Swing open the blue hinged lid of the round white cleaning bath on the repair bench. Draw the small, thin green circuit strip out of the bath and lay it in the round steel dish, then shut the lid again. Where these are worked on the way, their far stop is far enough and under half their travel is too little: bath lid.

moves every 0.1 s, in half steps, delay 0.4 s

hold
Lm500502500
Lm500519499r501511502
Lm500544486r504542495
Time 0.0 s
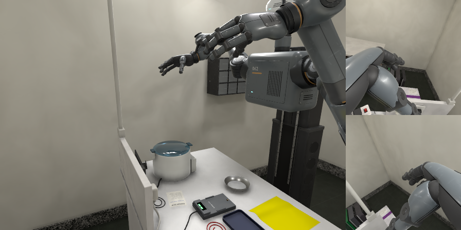C515 R495516512452558435416491554096t517487622i529606624m506607625r482607621e590475600 L530499385444561556577513563096t517513622i529394624m506393625r482393621e622553377

Li500501500m500555464r505563468
Lm500541457r504551450
Lr501524457
hold
Lm500502494r500501493
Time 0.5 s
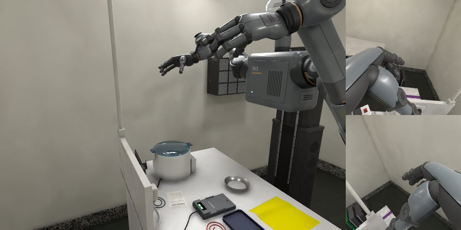C515 R495516512452558435416491554096t517487622i529606624m506607625r482607621e590475600 L530499385444561556577513563086t517513622i529394624m506427617r485423620e622553377

Li500501501m500500495r500499495
L493516502498500499500t500494502i499511502r500499496
L481540503495498497500t500489502i498516500
L468566504489498493500t500488501
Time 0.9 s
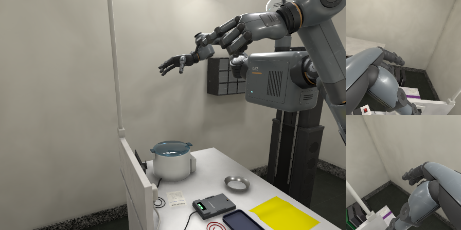C515 R495516512452558435416491554096t517487622i529606624m506607625r482607621e590475600 L530499385444561556577513563071t517513622i529395624m506456579r487461572e622553377

L459586507486498492500t500489499i499510492
L456596511485498494500t500491494i499511486
L458596516485498494500t500488487i499511486
L463596521483500493500t500488485i500503493
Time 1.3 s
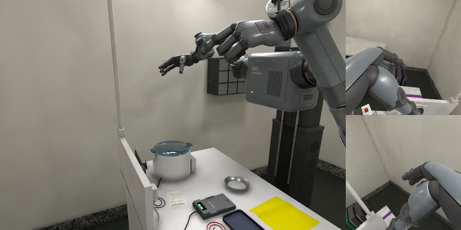C515 R495516512452558435416491554096t517487622i529606624m506607625r482607621e590475600 L528505385444563554576514563056t517505624i528409625m506456575r487460567e623554377

L468596527481502493500t500490489i500503497
L471596531481502495500t500499502i500503499r500500499
L473596538479504494500t500494503i499511497m500500497r500500497
L479594548478506496500t500497498i500502500m500500499r500500499
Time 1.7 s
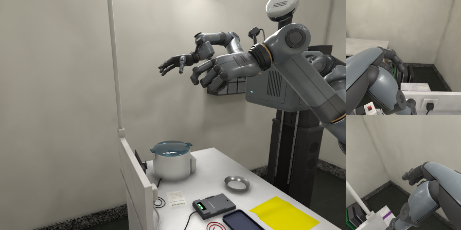C515 R495516512452558435416491554096t517487622i529606624m506607625r482607621e590475600 L519525388447572546577517562034t517490615i527423610m506456575r487460567e626560381

L483590555478508496500t501490494i500505499m500500498r500500499
L487584563478510498500t500505497i500495501m500500502r500500502
L492580568478512498500t500502499i500498500
L496576576477514500500t499504500i500496501
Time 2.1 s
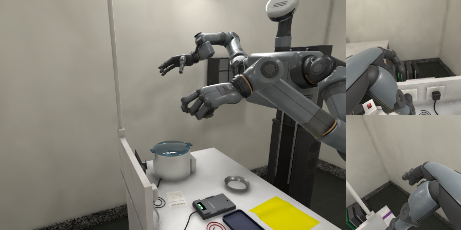C515 R495516512452558435416491554096t517487622i529606624m506607625r482607621e590475600 L513546395452580536579522557023t517482612i526429608m506456573r487460565e629565385

L499570581477516500500t500501500
L503564588477518502500
L508556593476518504500i500499500
L511546596478518506500
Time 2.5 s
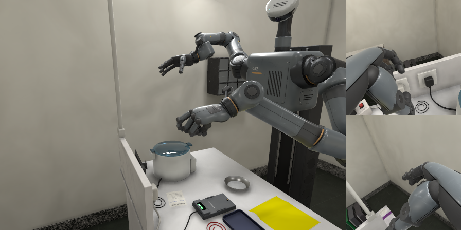C515 R495516512452558435416491554096t517487622i529606624m506607625r482607621e590475600 L511564408456586525584530546024t517482608i526427608m506456575r487460567e631570390

L513536597479520509500e504516524
L517526600479520509500e502514523
L519518598481520509500e500516525
L520510596482520512500e497516526
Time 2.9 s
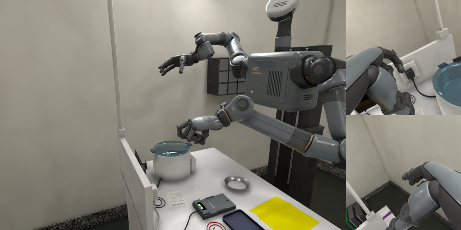C515 R495516512452558435416491554096t517487622i529606624m506607625r482607621e590475600 L512577427456589515588538529025t517483608i527425609m506456575r487460567e633576396

L520506594482520512500e495514526
L520502586485518510500e494510523
L516502571487514509500e495508519
L511502544492508506500
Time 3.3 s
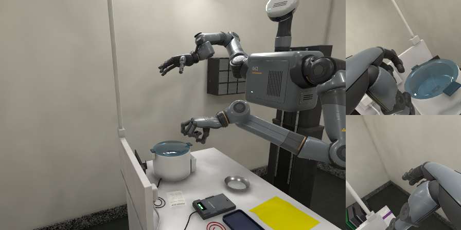C515 R495516512452558435416491554096t517487622i529606624m506607625r482607621e590475600 L515582448452587508587548509026t517483608i527425609m506456575r487460567e633579402

L505500518498504501500
L501500502
hold
hold
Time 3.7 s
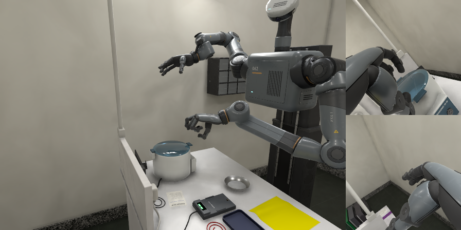C515 R495516512452558435416491554096t517487622i529606624m506607625r482607621e590475600 L519583465446584504584554494026t517483608i527425609m506456575r487460567e632582407

L496512501
L487530501
L483544502
L481550501
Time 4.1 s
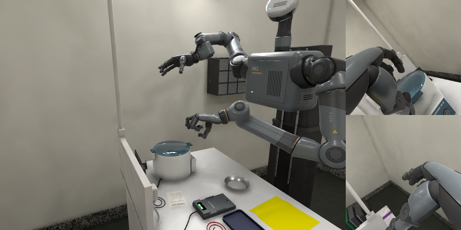C515 R495516512452558435416491554096t517487622i529606624m506607625r482607621e590475600 L519583466446584505584554493026t517483608i527425609m506456575r487460567e632582408

L477548500
L474542497
L472528495e484502504
L470510490500498500500e478498498
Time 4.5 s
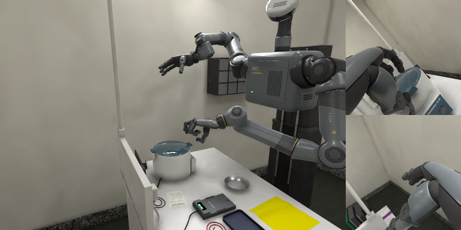C515 R495516512452558435416491554096t517487622i529606624m506607625r482607621e590475600 L517590466446584505584554493026t517483608i527425609m506456575r487460567e632583409

L478490490e479496494
L491470495500498500500e483496493
L497452497500498500500e479494492
L491436495501496498500e467492493
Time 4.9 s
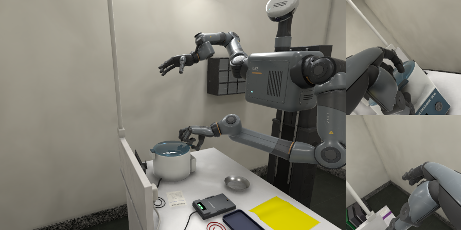C515 R495516512452558435416491554096t517487622i529606624m506607625r482607621e590475600 L511597466446584504584554493026t517483608i527425609m506456575r487460567e631584412

L482426491499494496500e454488494
L474418489499492496500t500499499e441484496
L467416485500492494500
L461418483500492494500
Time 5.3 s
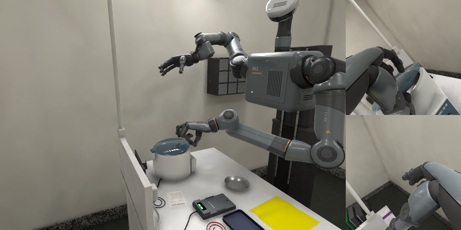C515 R495516512452558435416491554096t517487622i529606624m506607625r482607621e590475600 L508590464446584504584554494026t518483608i527425609m506456575r487460567e626583410

L454422479500492494500t499499500
L447430475500492492500
L439438471500492492500
L432446467500492492500
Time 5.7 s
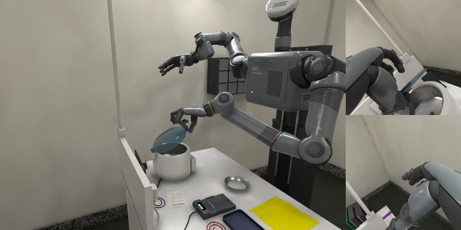C515 R495516512452558435416491554096t517487622i529606624m506607625r482607621e590475600 L502573461449586501586551499025t518483607i527425609m506456575r487460567e615580409

L426454466500492492500t500501500
L423462465501492490500e433446503
L424472465501494490500
L428482466500494492500e450448501
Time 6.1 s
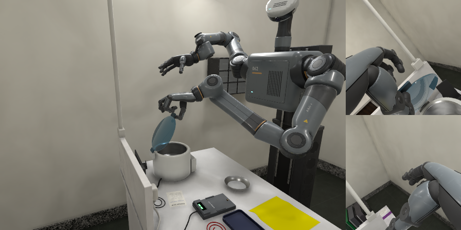C515 R495516512451558435416491554096t517487622i529606624m506607625r482607621e590475600 L490559456455589498589545504025t517482607i527425609m506456575r487460567e599573411

L437490471502494494500e459446491
L447494473502494494500e466450489
L464498480
L484500491
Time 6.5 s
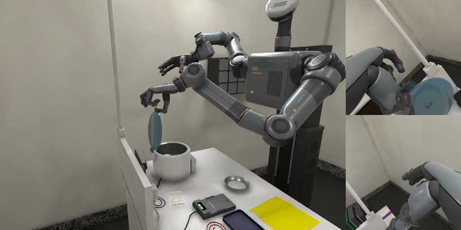C515 R495516512451558435416491554096t517487622i529606624m506607625r482607621e590475600 L474552449462593497592538509026t517483607i527425609m506456575r487460567e584562413

hold
hold
L506498502
L523488508501498498500t500494500i499506500
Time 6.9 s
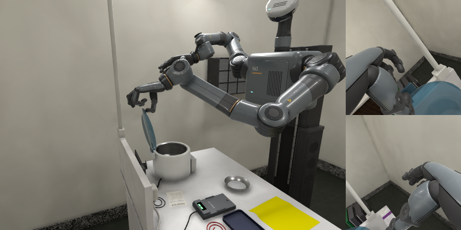C515 R495516512452558435416491554096t517487622i529606624m506607625r482607621e590475600 L465551444466594496593534512026t517483607i527425609m506456575r487460567e577552412

L543478516501496496500t501489500i499510500
L569484527503490490500t501496500i500504499m500500499r500500499
L589500532504484486500t500502500i500501500m500501500
L590524535505480483500t500501500i500503500m500501500e516526509
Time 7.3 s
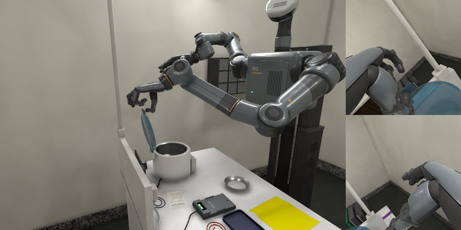C515 R495516512452558435416491554096t517487622i529606624m506607625r482607621e590475600 L465551444466594496593534512026t517483607i527425609m506456575r487460567e577552412

L579550530506480479500t500499500m500500501e516516496
L555578519506480479500t500496500m500499500r500500501e518518496
L535596509506480479500t500496500e519526507
L524604504505480481500t500496499i500504499m500500499r500500499e521532516
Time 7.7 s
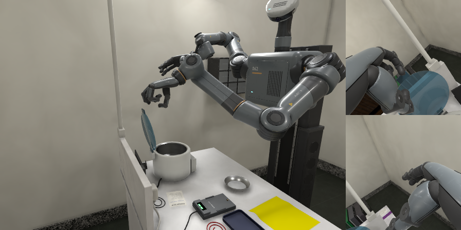C515 R495516512452558435416491554096t517487622i529606624m506607625r482607621e590475600 L481549450473596496594528521017t517478607i526431609m506457575r487460566e579556412

L517602505505482483500t501490497i499510496m500500497r500500497e522530516
L511598505503488488500t500499500i500500501m500501500r500500501e524528511
L508592502502494494500i500496501m500500501r500500501
L504580499
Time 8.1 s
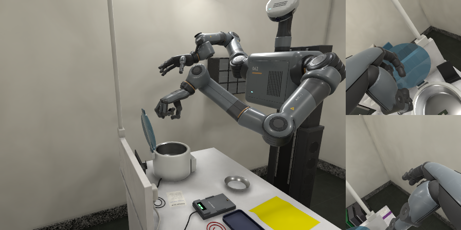C515 R495516512452558435416491554096t517487622i529606624m506607625r482607621e590475600 L492566453488599497593513536012t517474608i526435609m506456575r487460567e584561412

L501562498
L498534499500500500500
L500512500
hold
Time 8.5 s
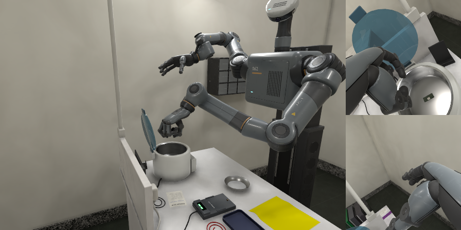C515 R495516512452558435416491554096t517487622i529606624m506607625r482607621e590475600 L495586454495600498590506543008t518471607i525437609m506456575r487460567e589567415

hold
hold
hold
L502524501
L504550501
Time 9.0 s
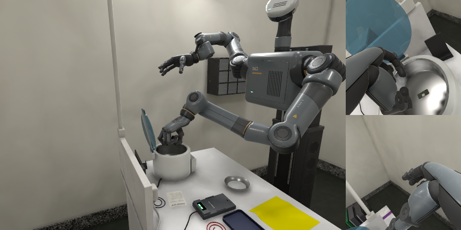C515 R495516512452558435416491554096t517487622i529606624m506607625r482607621e590475600 L495593454495600498590505543010t517472607i526435608m506456575r487460566e591570415

L504564501
L504562501
L501552502e508506500
L502542501
L501528498
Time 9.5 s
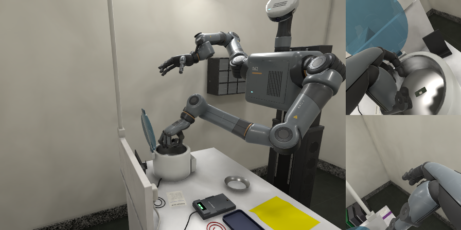C515 R495516512452558435416491554096t517487622i529606624m506607625r482607621e590475600 L495598454495600498590505543010t517472607i526435608m506456575r487460566e593571415

L500520500
L500510500
hold
Lt500500501
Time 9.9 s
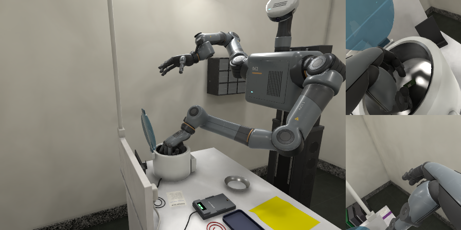C515 R495516512452558435416491554096t517487622i529606624m506607625r482607621e590475600 L496609455495600498590505543010t517472607i526435608m506456575r487460566e595573416

Lt500498501i500502500
Lt500496501i499504500
hold
Li499504501
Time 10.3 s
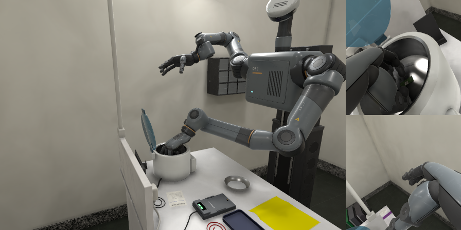C515 R495516512451558435416491554096t517487622i529606624m506607625r482607621e590475600 L496611455495600498590506543009t517472607i526435608m506456575r487460566e596573416

Li500504500
Li500505500
Lt501502500i500505500
Li500505500
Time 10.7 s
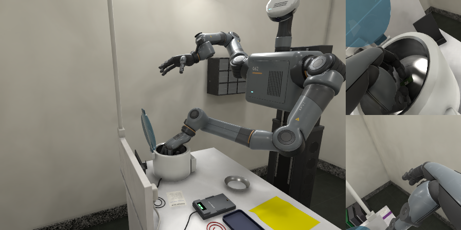C515 R495516512451558435416491554096t517487622i529606624m506607625r482607621e590475600 L496611455495600498590505543006t517470607i525439609m506456575r487460566e596573416

Lt501500500i500500499
L498506499t501496500i500501498m500500499r500500499
Lt501494499i500503498m500500497r500500497
Lt501494499i500504498
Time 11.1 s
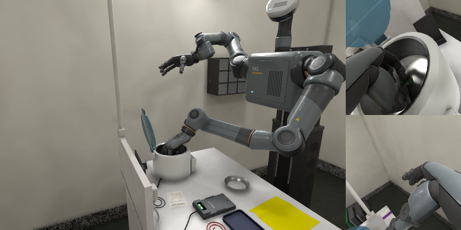C515 R495516512451558435416491554096t517487622i529606624m506607625r482607621e590475600 L496611455495600498590505543003t517470607i525445609m506456575r487460566e596573416

Lt501494499i500504498m500500497r500500497
Lt501493499i500505498m500500497r500500497
Lm500500497r500500497
Lm500500497r500500497
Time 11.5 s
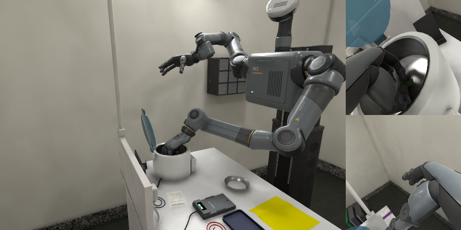C515 R495516512451558435416491554096t517487622i529606624m506607625r482607621e590475600 L496611455495600498590505543001t517469607i525446608m506456573r487460565e596573416

L499498498t501493498m500500497r500500497
L499488498m500500497
L498474499m500500497r500499498
L500460500
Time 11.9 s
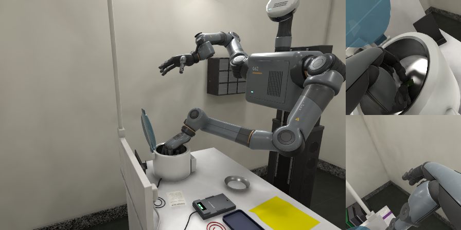C515 R495516512451558435416491554096t517487622i529606624m506607625r482607621e590475600 L496611455495600498590506543001t517469607i525446608m506456569r487460561e596573416

L501442502m500499498r500499499
L502426501
L504420499m500499498r500499499e482482491
L514426493500502500500
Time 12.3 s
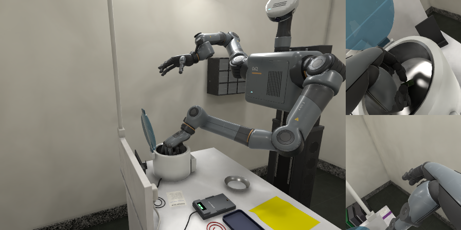C515 R494516512452558435416491554096t517487622i529606624m506607625r482607621e590475600 L496608454495600498590505543001t517468608i525446609m506456566r487459558e595573416

L545448479497508503500
L580472466496512507500
L601490457495514509500
L606502454497516510500
